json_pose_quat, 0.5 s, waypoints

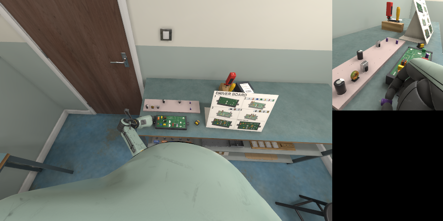R 551 278 29, 49 17 -86, 35 -94 1, 0, tips 23 41 128, 25 67 131, 8 53 81, -13 50 71. Base. Camera 98 16 936, 52 12 -84, 23 -97 0
{"arm": {"position": [0.551, 0.278, 0.029], "rotation": [0.042, -0.948, -0.175, -0.264], "gripper": 0.000, "thumb": [0.023, 0.041, 0.128], "index": [0.025, 0.067, 0.131], "middle": [0.008, 0.053, 0.081], "ring": [-0.013, 0.050, 0.071]}, "base": [0.000, 0.000, 0.000]}

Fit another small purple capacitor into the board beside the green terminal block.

{"arm": {"position": [0.553, 0.275, 0.047], "rotation": [0.043, -0.947, -0.178, -0.265], "thumb": [0.023, 0.044, 0.127], "index": [0.025, 0.065, 0.130], "middle": [0.008, 0.053, 0.080], "ring": [-0.013, 0.050, 0.072]}, "base": [0.000, 0.000, 0.001]}
